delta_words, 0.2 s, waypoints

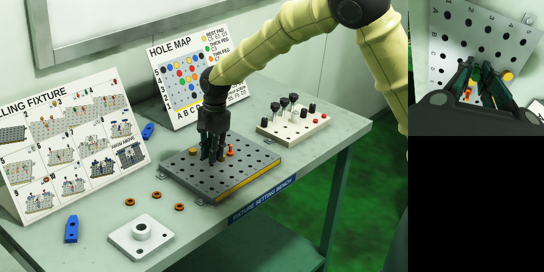R 50 847 1274, 0 100 0, -71 0 70, 18. Camera 913, 2 53 85, 100 -3 0

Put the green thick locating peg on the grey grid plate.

R down 7 away 1 cw 1 close 18
